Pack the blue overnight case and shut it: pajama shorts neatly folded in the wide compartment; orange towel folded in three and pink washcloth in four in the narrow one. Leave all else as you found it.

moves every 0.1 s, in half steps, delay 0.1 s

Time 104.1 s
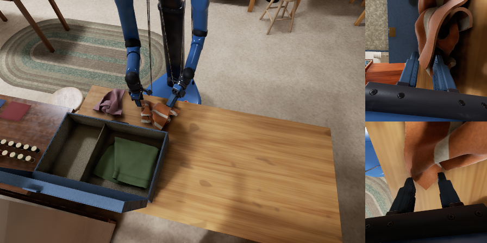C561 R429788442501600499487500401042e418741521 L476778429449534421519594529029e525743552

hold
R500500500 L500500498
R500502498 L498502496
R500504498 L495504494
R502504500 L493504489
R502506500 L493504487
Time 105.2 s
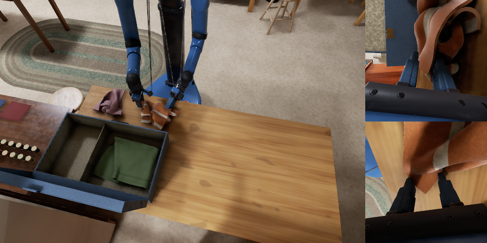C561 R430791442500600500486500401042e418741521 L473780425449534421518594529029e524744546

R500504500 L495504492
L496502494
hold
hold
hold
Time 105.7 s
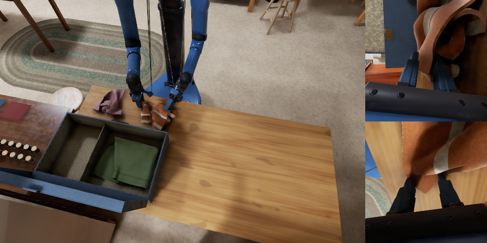C561 R430791442500600500486500401042e418741521 L472781423449534421519594529029e524744544

R500502500
R500504500
hold
R500504500
hold
R500504500
R500506500
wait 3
L498502498500500500486
L498504498500500500472
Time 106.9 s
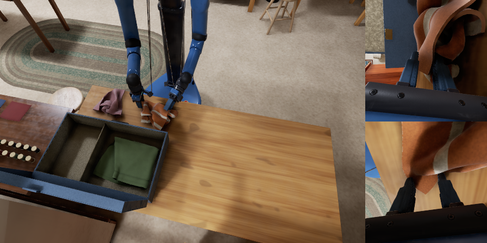C561 R430792442500600500486500401042e418741521 L472781423449534421519594529029e524744544

hold
L500504500
hold
hold
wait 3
R500506500500500502494
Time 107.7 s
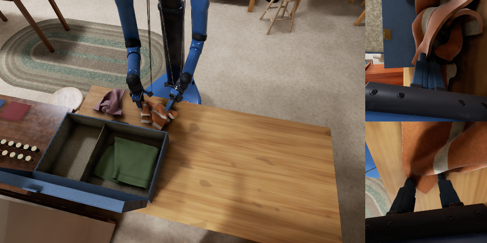C561 R430792442500600500486500401042e418741521 L471782423449534421518594529004e524745544

hold
hold
hold
L500502500
hold
R500504500500500500494
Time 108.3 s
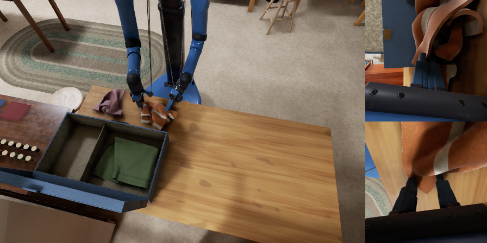C561 R430792442500600499486499401036e418741521 L471782423449534421519594529004e524745544

R500506500
hold
hold
R500506500502500500494
L500500498
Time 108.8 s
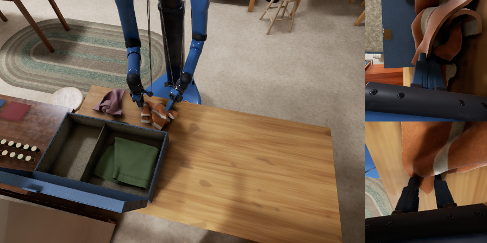C561 R430792442500600499486499401025e418741521 L472782423449534421518594529004e524744544

hold
hold
R500506500500500500494
hold
R498506500500500500497
hold
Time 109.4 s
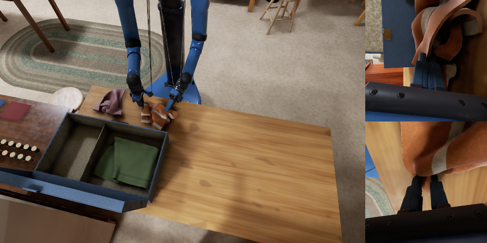C561 R430792442500600499486499401019e418741521 L472782423449534421518594529004e524745544

R500506500500500500496
hold
hold
hold
R500506500502500502493
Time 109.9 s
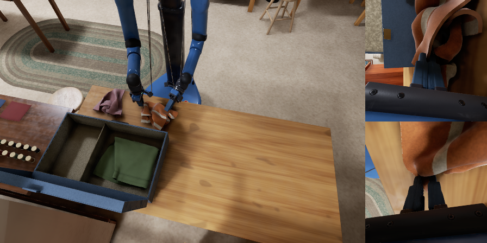C561 R430792442500600499486499401013e418741521 L472782423449534421518594529004e524745544

R498508500502500502493
hold
R500506502
R500506502500500500500
hold
hold
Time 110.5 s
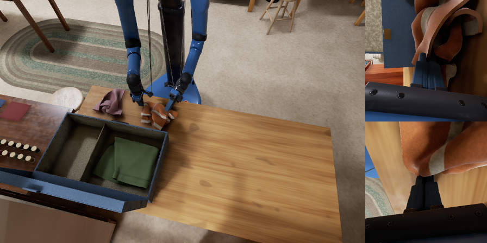C561 R430792442500600499486499401007e418740521 L472782423449534421518594529004e524745544

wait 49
R498500500500500500500 L500494498
R496490500496500502500 L502486498502498498500
R494480498492502501500 L504480498504496498500
R494468496490502501500 L504474498504496498500
R495460494488502503500 L506470498504494496500
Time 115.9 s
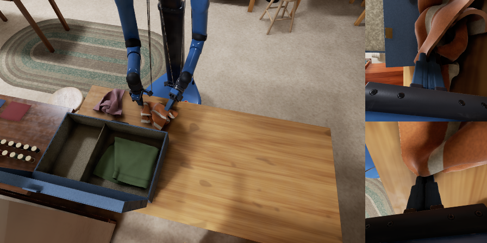C561 R429790441499600496486496401006e418741522 L472780422451536421519593531004e524744544

R495456492488504503500 L506466496504494496500
R495456492488504501500 L506464496504494496500
R495456492486502503500 L506464495504492496500
R495454492486502503500 L506466495506492496500
R495454490486502503500 L508464495506492496500
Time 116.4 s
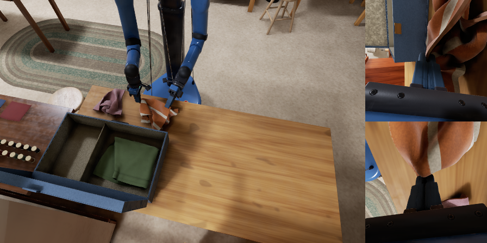C561 R428778439497599484484484403006e418742525 L474771422457541420520591536004e525744545

R495454490484502503500 L508464497506492496500
R495456490484502503500 L506464495506492496500
R495456488484502505500 L504464494506494496500
R495454486486502505500 L504466494506494498500
R495454486486502503500 L506466495506492498500
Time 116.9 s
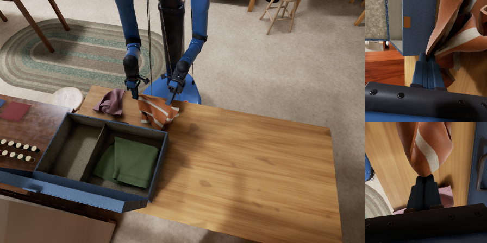C561 R426765436494595470483469407006e418742526 L476761420463547419520588542004e524745542

R495454488484502503500 L507466493506492496500
R495460488486502503490 L504468494506494496500
R497466490488502503500 L502472496504496496500
R499472492490500501500 L502478496504496498500
R498478494492500501500 L502486496504496500500
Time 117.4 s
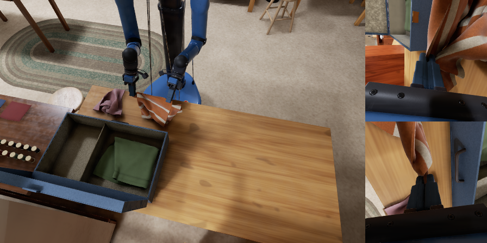C561 R425754433491590458482457412006e419742525 L477752419469552420519586548003e522746537

R498488496 L502494498
hold
hold
hold
hold
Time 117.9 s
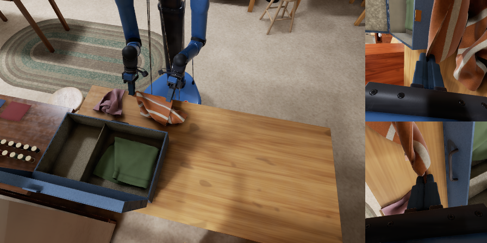C561 R425751432491589455482454413005e419742525 L477750418471553420518585550003e522746535

hold
hold
hold
hold
hold
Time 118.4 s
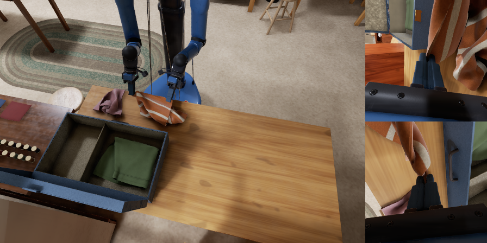C561 R425751432491589455482454413005e419742525 L477750418471553420518585550003e522746535

hold
hold
hold
hold
hold
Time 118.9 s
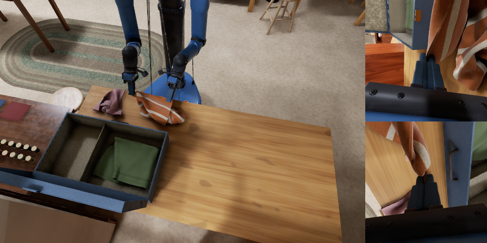C561 R425751432491589455482454413005e419742525 L477750418471553420518585550003e522746535

R500498500 L500496500
R500490500e500492500 L500490500e500492500
R500478500e500478502 L500478500e500478500
R500468500e500466502 L500468502e500466500
R500458500e500460500 L502458502e500460500
R500448500e500458496 L502450502e498458496
